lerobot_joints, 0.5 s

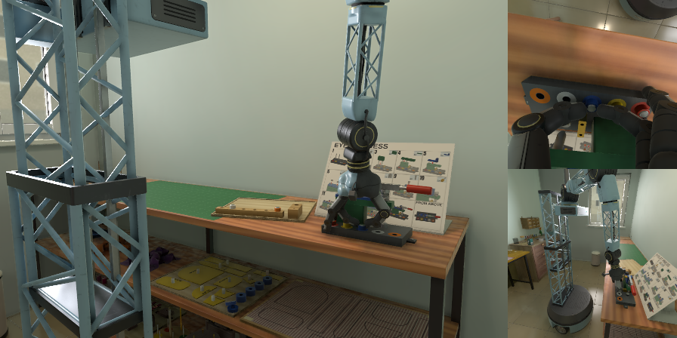R joints 47 80 11 100 -7 -9 -138, 574 -318 38, 25 4 -97, -17 98 -1, 15, tips 0 -21 158, 30 94 176, 0 17 160, -30 95 177. Torso joints 893. Base. Camera -396 -732 332, 76 64 -12, 65 -76 -1
{"j1.pos": 46.7, "j2.pos": 79.9, "j3.pos": 11.1, "j4.pos": 99.8, "j5.pos": -7.4, "j6.pos": -8.5, "j7.pos": -138.1, "grip.pos": 10, "thumb_x.pos": 0.0, "thumb_y.pos": -21.2, "thumb_z.pos": 158.3, "index_x.pos": 30.3, "index_y.pos": 94.0, "index_z.pos": 176.1, "middle_x.pos": 0.0, "middle_y.pos": 17.1, "middle_z.pos": 160.4, "ring_x.pos": -30.3, "ring_y.pos": 94.6, "ring_z.pos": 176.6, "t1.pos": 892.6, "forward.pos": 0.0, "left.pos": 0.0, "turn_left.pos": 0.0}

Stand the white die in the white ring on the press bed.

{"j1.pos": 46.6, "j2.pos": 79.8, "j3.pos": 11.0, "j4.pos": 99.9, "j5.pos": -7.4, "j6.pos": -8.5, "j7.pos": -138.1, "grip.pos": 16, "thumb_x.pos": 0.0, "thumb_y.pos": -24.7, "thumb_z.pos": 158.3, "index_x.pos": 30.3, "index_y.pos": 121.8, "index_z.pos": 159.1, "middle_x.pos": 0.0, "middle_y.pos": 21.6, "middle_z.pos": 160.4, "ring_x.pos": -30.3, "ring_y.pos": 120.7, "ring_z.pos": 161.1, "t1.pos": 892.7, "forward.pos": -0.1, "left.pos": 0.0, "turn_left.pos": 0.0}
